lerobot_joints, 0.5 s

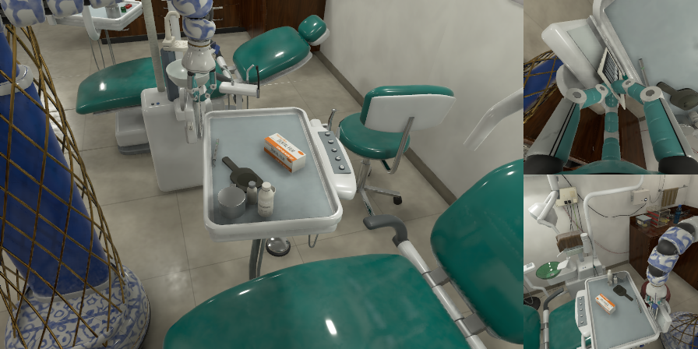R joints -85 31 -7 1 3 -34 82, 22 617 138, -1 -10 -99, 95 31 -5, 0, tips 0 -4 146, 9 6 146, -6 5 146. Torso joints 760. Camera 1016 514 717, -71 22 -67, 28 96 2
{"j1.pos": -84.7, "j2.pos": 31.1, "j3.pos": -7.5, "j4.pos": 0.9, "j5.pos": 2.6, "j6.pos": -34.0, "j7.pos": 81.6, "grip.pos": 0, "thumb_x.pos": 0.0, "thumb_y.pos": -4.1, "thumb_z.pos": 146.3, "index_x.pos": 8.8, "index_y.pos": 5.6, "index_z.pos": 145.9, "middle_x.pos": -5.6, "middle_y.pos": 4.9, "middle_z.pos": 145.9, "t1.pos": 760.0}

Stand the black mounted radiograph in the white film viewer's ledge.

{"j1.pos": -90.2, "j2.pos": 31.7, "j3.pos": -3.7, "j4.pos": -0.6, "j5.pos": 2.1, "j6.pos": -32.8, "j7.pos": 79.5, "grip.pos": 1, "thumb_x.pos": 0.0, "thumb_y.pos": 8.5, "thumb_z.pos": 139.2, "index_x.pos": -6.2, "index_y.pos": -3.2, "index_z.pos": 136.6, "middle_x.pos": 8.8, "middle_y.pos": -5.2, "middle_z.pos": 135.8, "t1.pos": 760.8}
